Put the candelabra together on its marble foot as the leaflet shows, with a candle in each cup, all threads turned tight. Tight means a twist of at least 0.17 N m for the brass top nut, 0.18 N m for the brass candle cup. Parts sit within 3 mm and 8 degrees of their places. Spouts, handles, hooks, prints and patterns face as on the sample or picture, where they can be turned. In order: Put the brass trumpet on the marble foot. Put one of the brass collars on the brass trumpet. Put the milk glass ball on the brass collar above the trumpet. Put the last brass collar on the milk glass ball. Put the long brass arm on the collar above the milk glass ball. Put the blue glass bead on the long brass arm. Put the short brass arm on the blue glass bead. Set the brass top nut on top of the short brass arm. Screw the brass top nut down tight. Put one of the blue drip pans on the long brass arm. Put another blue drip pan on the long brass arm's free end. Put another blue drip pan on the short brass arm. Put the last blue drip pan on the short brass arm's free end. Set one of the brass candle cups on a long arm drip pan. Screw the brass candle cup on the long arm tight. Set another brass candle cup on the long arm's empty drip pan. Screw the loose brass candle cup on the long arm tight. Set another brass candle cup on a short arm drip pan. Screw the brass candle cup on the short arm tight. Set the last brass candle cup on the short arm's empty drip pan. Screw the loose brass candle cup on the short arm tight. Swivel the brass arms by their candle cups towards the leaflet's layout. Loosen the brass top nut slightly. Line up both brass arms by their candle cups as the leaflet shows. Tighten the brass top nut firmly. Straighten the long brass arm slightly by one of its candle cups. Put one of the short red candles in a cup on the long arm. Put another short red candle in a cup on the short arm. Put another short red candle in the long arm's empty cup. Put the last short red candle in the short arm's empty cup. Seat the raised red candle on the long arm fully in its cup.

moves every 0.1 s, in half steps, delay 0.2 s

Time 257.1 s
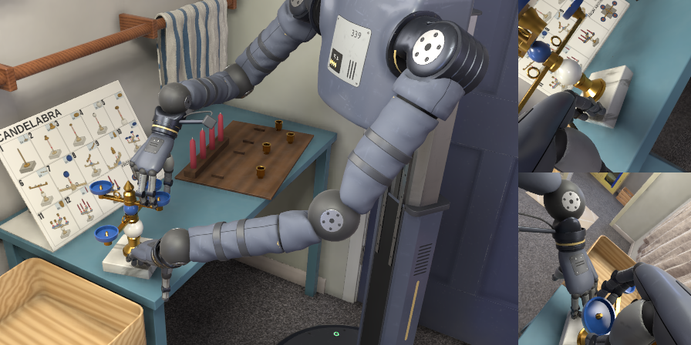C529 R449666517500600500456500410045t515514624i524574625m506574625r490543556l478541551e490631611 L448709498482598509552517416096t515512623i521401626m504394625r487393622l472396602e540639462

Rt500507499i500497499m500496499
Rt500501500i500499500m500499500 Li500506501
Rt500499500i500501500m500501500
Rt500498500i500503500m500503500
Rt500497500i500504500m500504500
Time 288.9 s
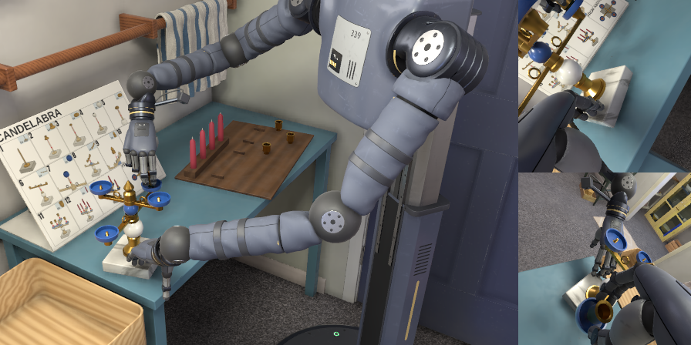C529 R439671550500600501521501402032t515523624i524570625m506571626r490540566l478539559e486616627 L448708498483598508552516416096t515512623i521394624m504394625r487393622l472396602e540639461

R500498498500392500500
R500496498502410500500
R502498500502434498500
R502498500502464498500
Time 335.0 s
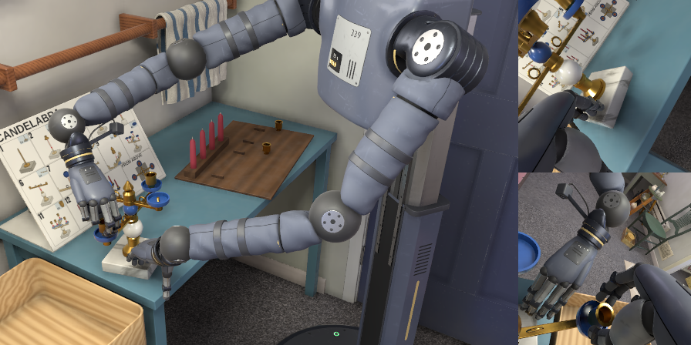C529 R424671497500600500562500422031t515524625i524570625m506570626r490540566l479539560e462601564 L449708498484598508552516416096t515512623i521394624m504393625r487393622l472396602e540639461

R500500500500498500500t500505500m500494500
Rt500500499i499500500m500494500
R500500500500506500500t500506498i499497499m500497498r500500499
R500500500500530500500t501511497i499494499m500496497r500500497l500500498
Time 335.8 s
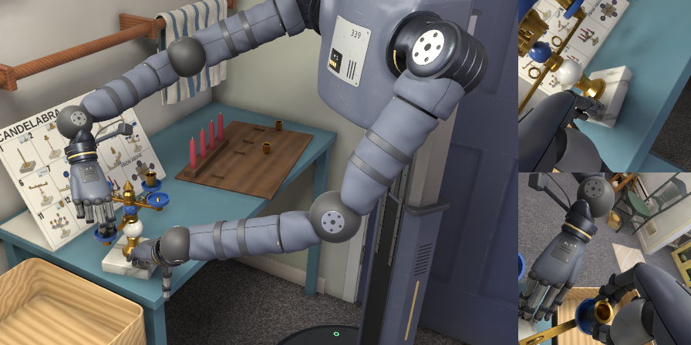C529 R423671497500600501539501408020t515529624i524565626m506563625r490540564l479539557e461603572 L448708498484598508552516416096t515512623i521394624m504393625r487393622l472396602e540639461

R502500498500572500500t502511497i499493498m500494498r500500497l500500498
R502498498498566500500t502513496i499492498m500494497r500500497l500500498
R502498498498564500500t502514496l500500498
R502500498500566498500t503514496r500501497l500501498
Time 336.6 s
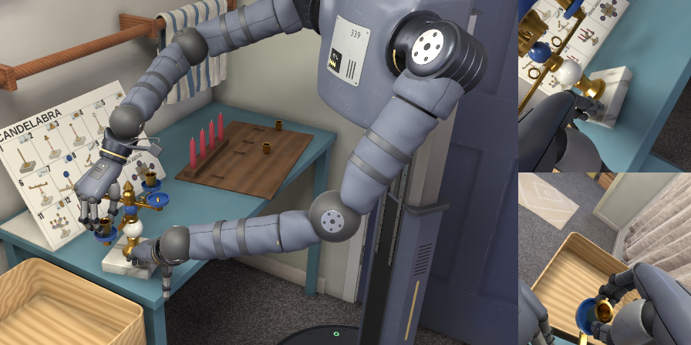C529 R423671497501600500438501422019t514530624i524565625m506563625r490541557l478541552e461602591 L448708498484598508552516416096t515512623i521394624m504393625r487393622l472396602e540639462

R498498496500610500500
R498498496500616500500t504514496r500502499e519532413
R498498498502616500500
R498498498504616500500
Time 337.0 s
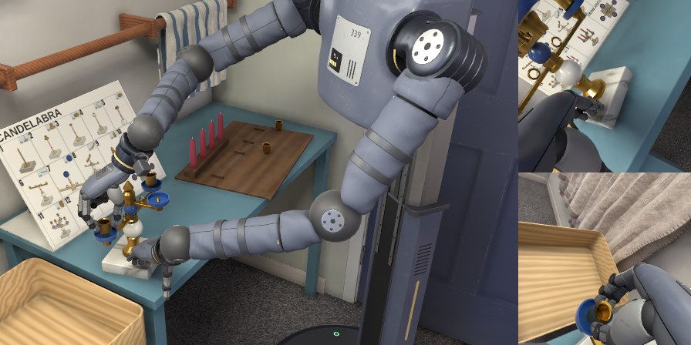C529 R423671497501600499401501483019t514529624i524564625m506562625r490542556l478542551e464611583 L449708498484598508552515416096t515512623i521394624m504393625r487393622l472396602e540639462

R498498498502614500500e529504380
R498498498502608500500
R500498498502600498500
R504500498502586498500e522454397
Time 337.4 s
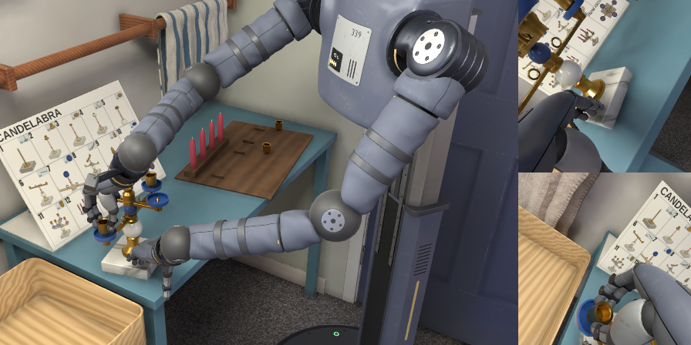C529 R423671497500600498423501563019t514529624i524564625m506562625r490543556l478542551e470614560 L449708498484598508552516416096t515512623i521394624m504393625r487393622l472396602e540639462

R504500498502570498500
R502498500502544498500e515456441
hold
hold
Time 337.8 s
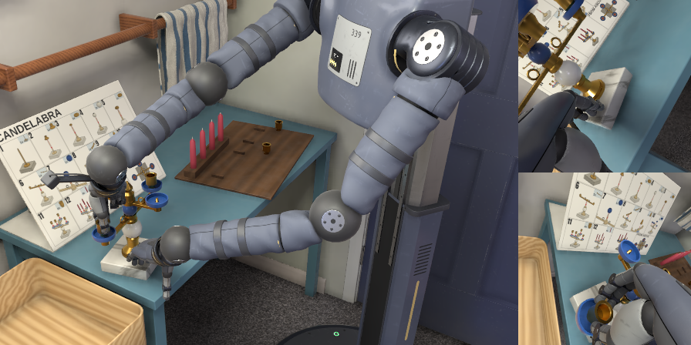C529 R423671497499600499471501596019t514530624i524565625m506563625r490543556l478542551e475607539 L449708498484598508552516416096t515512623i521394624m504393625r487393622l472396602e540639462

hold
R502498500500500498500t503508498i499496499m500497499
R502498500500494498500t500501500i500499500m500499500
R502498500500470498500t500499500i500501500m500501500
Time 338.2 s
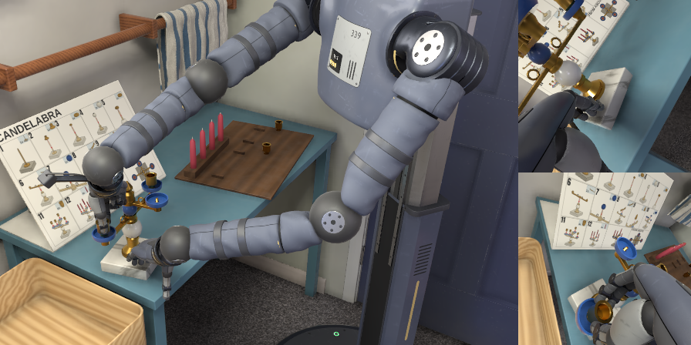C529 R423671497499600499473500596019t514530624i524565625m506563625r490543556l478542551e476604536 L449708498484598508552516416096t515512623i521394624m504393625r487393622l472396602e540639461

R502498502500442498500t500497500i500502500m500503500e466524572
R502500502500420498500t500496500i500503500m500503500
R502502502502404498500t501495500i500505500m500505500r500499502l500499501
R504502500502394498500i500503500m500505500r500498504l500499504e463500607
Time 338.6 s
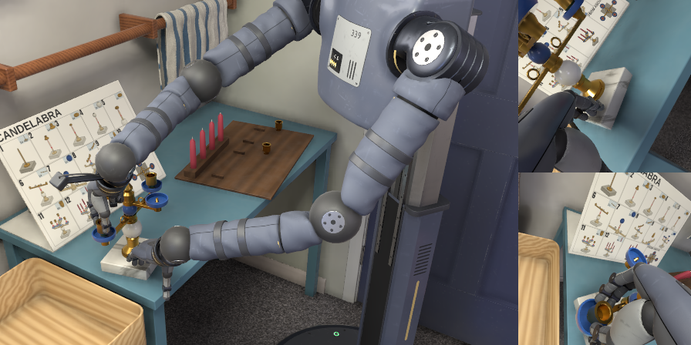C529 R423671497499600499446500584024t514527624i524567626m506566626r490543556l478542551e472607545 L449708498484598508552516416096t515512623i521394624m504393625r487393622l472396602e540639461

R504500500500390498500t501498500m500503500r500497505l500499503
R504500500500388498500r500499506l501499505e470478606
R502500500500386498500
R500498500500386498500r500501503l500500503
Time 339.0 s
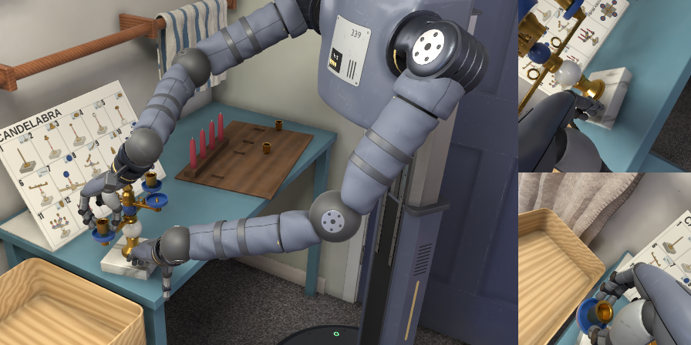C529 R423671497500600500404500529032t515523624i524571626m506570626r490541560l478540554e464608568 L449708498484598508552516416096t515512623i521394624m504393625r487393622l472396602e540639462

R502498500498388500500r500500502l500500502e486462571
R500498500498404500500
R498498500498426498500r500499501
R498498498498436498500r500499501l501500501
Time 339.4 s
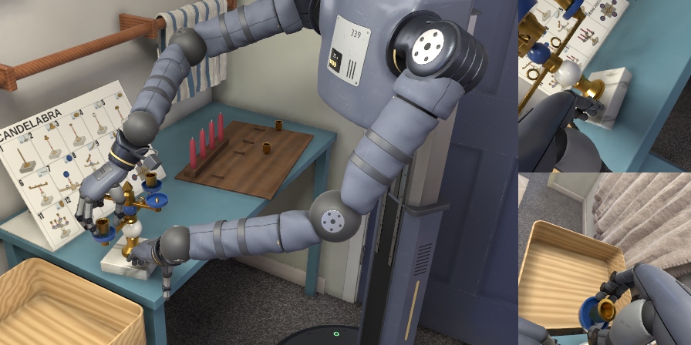C529 R424671497500600501416501445033t515523624i524570626m506571626r490541564l478540558e460601587 L449708498484598508552515416096t515512623i521394624m504393625r487393622l472396602e540639461

R498498498498438500500
R498498500500440500500l500499501
R498498500500444500500
R500498500500444500500
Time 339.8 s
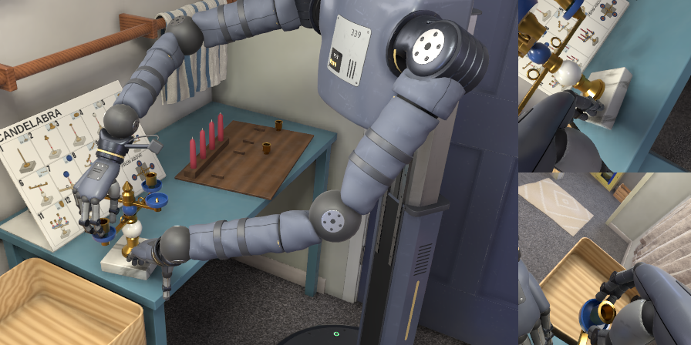C529 R423671497500600501461501408033t515523624i524571626m506571626r490540566l479540559e458595590 L449708498484598508552516416096t515512623i521394624m504393625r487393622l472396602e540639462

R502500500500440500500
R500500498498430500500e513542459
R502500498498422500500
R502502500500420500500
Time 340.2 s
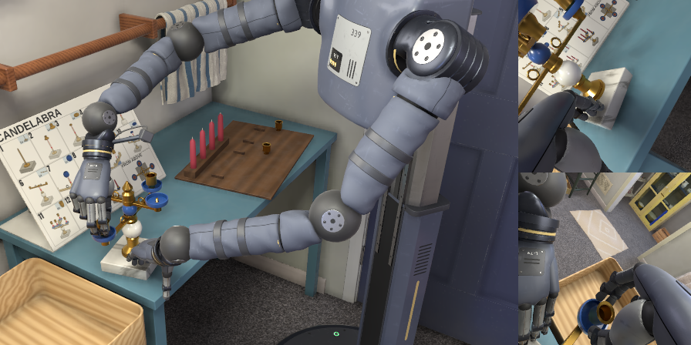C529 R423671497500600501504501400033t515523624i524571626m506571626r490540566l478539560e459598586 L449708498484598508552516416096t515512623i521394624m504393625r487393622l472396602e540639462

R500500498502424502500
R502500498500442500500
R500498500500472500500
hold
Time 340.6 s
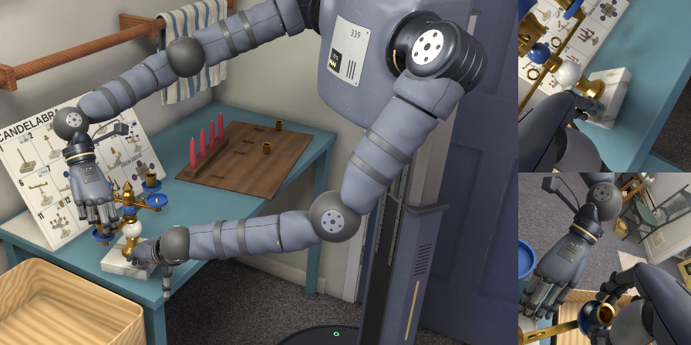C529 R423671497500600500558500418033t515523624i524571626m506571626r490540566l478539560e461602568 L448708498484598508552516416096t515512623i521394624m504393625r487393622l472396602e540639461

hold
hold
hold
R498500498t500503500i499496500m500496500 L496496498500502500500
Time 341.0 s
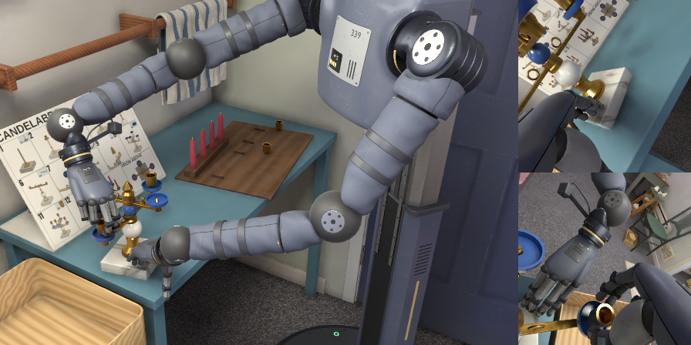C529 R423671497500600500563500422033t515523624i524571626m506571626r490540566l478539560e462601562 L449708498484598508552516416096t515512623i521394624m504393625r487393622l472396602e540639461

R496500498500498500500t500505500i499494500m500494500 L492492495500506500500
R496500498500496500500t500505500i500494500m500494500 L492496497
Rt500504500i500494500m500494500 L494506498500504500500
Rt500499500i500494500m500494500
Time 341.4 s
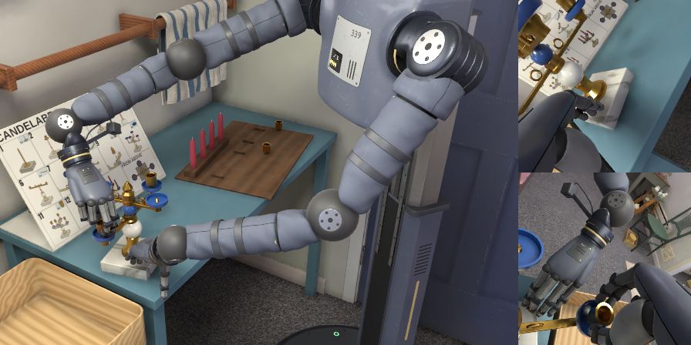C529 R423671497500600500564500423025t515526624i523566626m506566626r490540566l478539560e462600561 L447707497484598508550516415096t515512623i521394624m504393625r487393622l472396602e539638461

R500498500500506500500t500502499i500498499m500498499
R498500502500530500500t500509498i499497499m500497498r500500499l501501499
R498500502500554500500t500515496i499495498m500495497r500500497l501500497
R500498502500568500500l501500497e492508602
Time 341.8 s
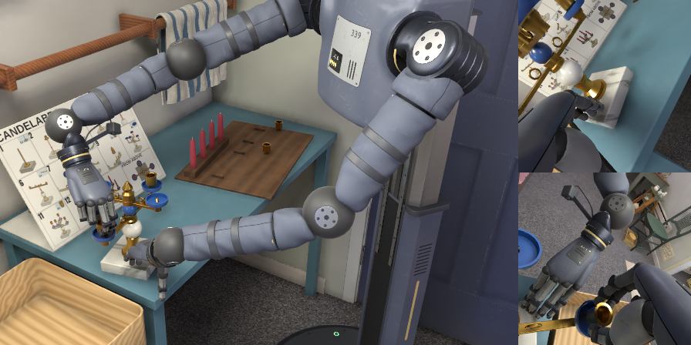C529 R423671496500600500563500422022t516525625i524563626m506563626r490540566l478539560e462600560 L447708497484598509549516414096t515512623i521394624m504393625r487393622l472396602e537637462

R500498502498576500500t501513497i499493498m500494498r500500497l501500497
R500500500498580500500i499492498r500500497l501501497
R500500500500572500500t502514496i498491497m499493497e494478554
R502498500500564500500r500500497l500500498
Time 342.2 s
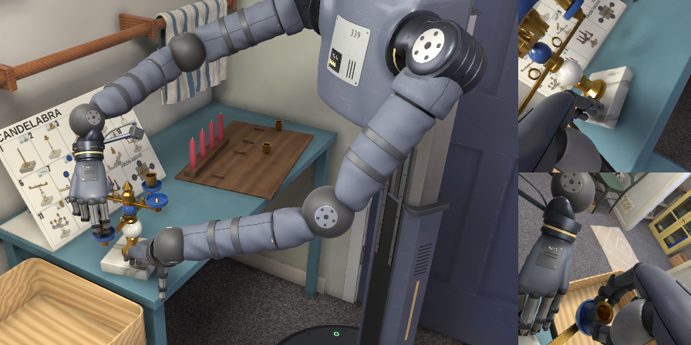C529 R422671497500600501512501401020t515529624i524564626m506563625r490540562l479539556e460602580 L447708497484598509549516414096t515512623i521394624m504393625r487393622l472396602e537637462

R502500500500560500500l500500498e496486524
R500500500500560500500r500501497l500500498
R502498500500562500500
R502498500500564500500l500501498
